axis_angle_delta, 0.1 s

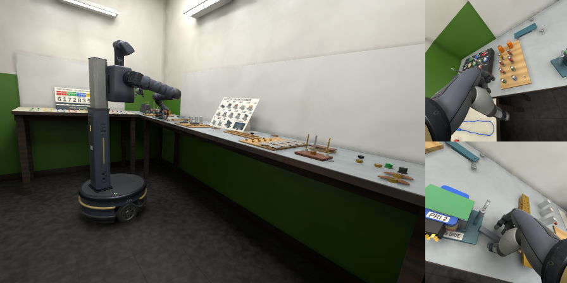R 505 3 846, 2 13 -99, 96 -30 -2, 22, tips 15 21 125, 15 72 125, 6 44 74, -10 40 66, -21 39 60. L 454 395 1027, 0 0 -100, -99 -15 0, 62, tips 15 5 125, 15 -99 126, 6 -44 74, -10 -40 66, -21 -39 60. Base. Camera -721 -1656 1025, 76 62 -19, 64 -76 8

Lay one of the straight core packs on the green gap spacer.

right position: 0.0 0.0 -0.6; rotation: 0.30 -0.92 0.26 0.1; gripper: 2.2; thumb: 0.0 0.0 -0.1; index: 0.0 0.0 0.0; middle: 0.0 0.0 0.0; little: 0.0 0.0 0.0
left position: 0.0 0.0 0.0; gripper: 6.1; thumb: 0.0 0.0 0.0; index: 0.0 0.0 0.0; middle: 0.0 0.0 0.0; ring: 0.0 0.0 0.0; little: 0.0 0.0 0.0
base: 0.0 0.0 0.0
